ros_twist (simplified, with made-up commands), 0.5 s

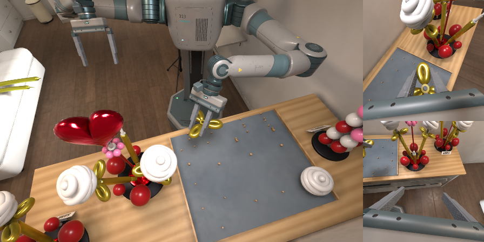R 474 -378 396, 49 9 -87, 18 -98 0, 128. L 694 76 267, 50 -22 -84, -49 -87 -6, 42. Base. Camera 1026 101 882, -51 -13 -85, -15 99 -6

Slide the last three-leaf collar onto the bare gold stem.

right_twist: {linear: {x: 0.000, y: 0.000, z: 0.000}, angular: {x: 0.00, y: 0.00, z: 0.00}}
right_gripper: {position: 0.128}
left_twist: {linear: {x: 0.025, y: -0.242, z: 0.047}, angular: {x: 0.03, y: -0.01, z: -0.40}}
left_gripper: {position: 0.039}
cmd_vel: {linear: {x: 0.000, y: 0.000}, angular: {z: 0.000}}
